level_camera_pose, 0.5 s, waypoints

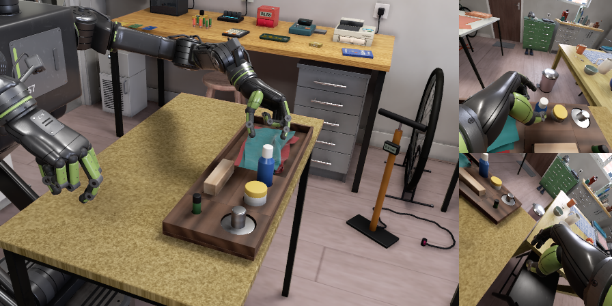R -229 399 575, 0 100 0, 98 0 -20, 35, tips 15 22 124, 24 72 125, 7 72 125, -10 40 66, -21 39 60. L 109 428 872, -3 69 -72, -100 4 8, 35, tips 15 -12 124, 15 -81 126, 6 -44 74, -10 -41 66, -21 -39 59. Base. Camera 574, 3 48 87, 100 -5 0
R443600394500600500598500480035t500500500i500500500m500500500r500500500l500500500 L527607468497569428400504508035t500500500i500500500m500500500r500500500l500500500 B500500500

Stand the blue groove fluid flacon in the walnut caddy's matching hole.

R443600394500600500598500480036r500500499 L519599480497585447401503512050t500510500i500491500
